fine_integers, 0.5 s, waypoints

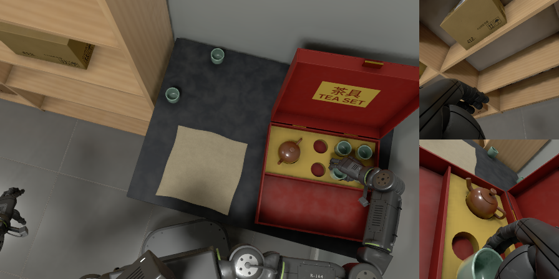R 265 -611 83, 0 1 -100, 84 55 1, 44, tips 13 9 104, 20 65 105, 5 67 105, -8 35 47, -18 35 43. L 368 427 159, 0 0 -100, -100 0 0, 81, tips 13 10 103, 18 -89 104, 3 -90 105, -11 -90 102, -24 -88 86. Base. Camera 193 -135 1293, 22 -5 -97, -21 -98 0
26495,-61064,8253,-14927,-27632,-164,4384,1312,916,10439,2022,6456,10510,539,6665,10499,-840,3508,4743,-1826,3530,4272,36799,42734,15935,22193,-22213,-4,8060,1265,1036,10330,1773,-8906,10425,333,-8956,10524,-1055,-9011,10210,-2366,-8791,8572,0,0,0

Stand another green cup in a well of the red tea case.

26291,-63347,7777,-15300,-27476,91,2907,1395,2854,10133,1914,5501,10336,526,5689,10278,-791,3355,4881,-1796,3533,4256,36832,42803,15893,22190,-22217,-3,8060,1265,1036,10329,1773,-8906,10425,333,-8955,10524,-1055,-9011,10210,-2366,-8791,8572,1,17,15
